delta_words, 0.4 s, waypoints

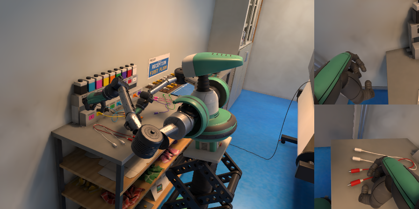R -70 718 1283, 17 92 -35, -90 0 -43, 13, tips 17 27 106, 17 67 107, 6 43 74, -10 40 66, -22 40 60. L -263 532 1113, -16 96 22, 98 17 -6, 13, tips 17 -27 107, 17 -67 108, 6 -44 74, -10 -40 66, -21 -39 60. Base. Camera 756, 4 39 92, 100 -9 0

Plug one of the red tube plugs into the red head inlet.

R right 4 down 9 near 9 tipaway 0 open 5t500496500i500503500m500500500l500500500 L right 0 open 1t500501500i500500500m500500500r500500499l501500499 B500500500
